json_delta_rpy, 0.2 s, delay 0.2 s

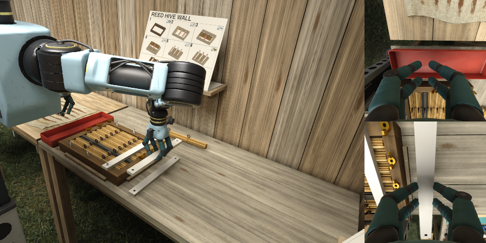R 384 -255 105, 0 1 -100, 1 -100 -1, 23, tips 19 -19 130, 19 21 131, -19 21 131, -19 -19 131. L 331 299 124, 0 0 -100, 100 2 0, 12, tips 19 14 131, 19 -14 131, -19 -14 131, -19 14 131. Base. Camera -219 -768 633, 74 50 -44, 59 -81 7

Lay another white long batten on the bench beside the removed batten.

{"right": {"position": {"x": 0.2, "y": -8.8, "z": -35.9}, "grip": 0.08}}
